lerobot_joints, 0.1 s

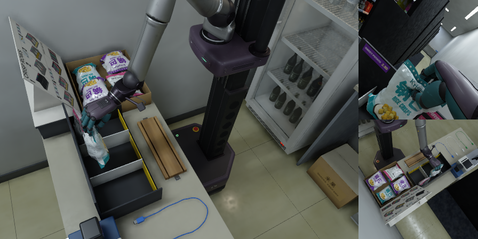R joints -20 55 -3 100 1 -39 -1, 658 200 1079, 44 9 -89, 84 29 45, 7, tips 15 35 123, 21 58 125, 4 56 125, -13 53 122, -28 55 109. Torso joints 918. Base. Camera 683 838 1896, -32 -55 -77, -90 42 8
{"j1.pos": -20.0, "j2.pos": 55.3, "j3.pos": -3.0, "j4.pos": 100.3, "j5.pos": 1.3, "j6.pos": -39.5, "j7.pos": -0.9, "grip.pos": 7, "thumb_x.pos": 15.3, "thumb_y.pos": 35.3, "thumb_z.pos": 123.5, "index_x.pos": 20.7, "index_y.pos": 57.6, "index_z.pos": 125.0, "middle_x.pos": 4.0, "middle_y.pos": 56.5, "middle_z.pos": 124.8, "ring_x.pos": -12.7, "ring_y.pos": 53.4, "ring_z.pos": 122.0, "little_x.pos": -27.6, "little_y.pos": 54.9, "little_z.pos": 109.4, "t1.pos": 918.3, "forward.pos": 0.0, "left.pos": 0.0, "turn_left.pos": 0.0}

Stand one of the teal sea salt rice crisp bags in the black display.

{"j1.pos": -22.5, "j2.pos": 56.8, "j3.pos": -4.7, "j4.pos": 97.0, "j5.pos": 8.2, "j6.pos": -37.9, "j7.pos": -3.0, "grip.pos": 0, "thumb_x.pos": 15.3, "thumb_y.pos": 40.3, "thumb_z.pos": 122.1, "index_x.pos": 20.7, "index_y.pos": 55.4, "index_z.pos": 124.4, "middle_x.pos": 4.1, "middle_y.pos": 56.7, "middle_z.pos": 124.8, "ring_x.pos": -12.5, "ring_y.pos": 53.2, "ring_z.pos": 121.7, "little_x.pos": -27.4, "little_y.pos": 55.3, "little_z.pos": 109.3, "t1.pos": 918.4, "forward.pos": 0.0, "left.pos": 0.0, "turn_left.pos": 0.0}
